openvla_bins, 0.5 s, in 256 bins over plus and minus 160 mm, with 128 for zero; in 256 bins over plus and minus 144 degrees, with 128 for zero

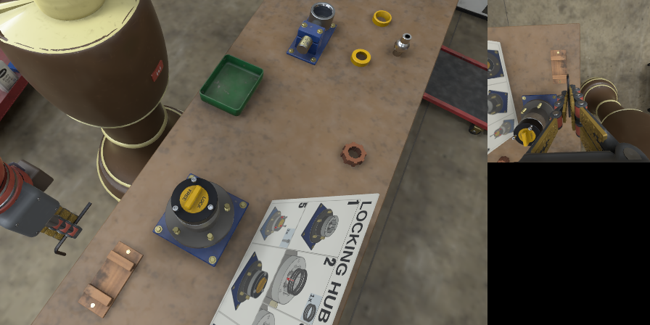R -286 106 528, -2 42 91, -88 -43 18, 4. Camera 726, 1 -40 -91

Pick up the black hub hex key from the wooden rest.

207 73 142 128 127 125 0
